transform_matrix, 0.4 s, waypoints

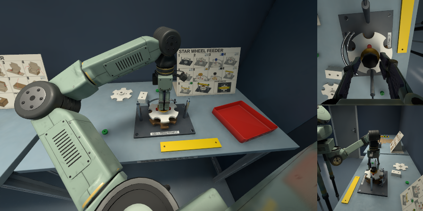R 553 -213 137, 0 0 -100, -91 42 0, 51. Base. Head -25 43. Camera 231 -35 462, 66 -31 -69, -43 -90 0
matrix: -0.421 -0.907 -0.001 0.553 -0.907 0.421 -0.001 -0.213 0.001 0.000 -1.000 0.137; gripper: 0.051
base: 0.000 0.000 0.000
head: -0.440 0.758

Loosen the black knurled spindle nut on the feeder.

matrix: -0.970 -0.243 -0.001 0.554 -0.243 0.970 -0.001 -0.213 0.001 0.000 -1.000 0.137
